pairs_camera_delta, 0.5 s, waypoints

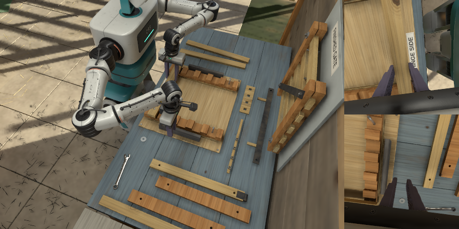R -2 71 1051, 0 59 81, -37 75 -54, 26. L -1 -205 1313, 0 59 81, -93 -30 22, 39. Base. Camera 1023, 0 -58 -81

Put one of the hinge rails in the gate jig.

R: position x=+0 y=+0 z=+0 | L: position x=+1 y=+4 z=+6 rotation rx=-0.2 ry=-0.1 rz=+0.0 grip=-11 | base forward=+0 left=+0 turn_left=+0.0
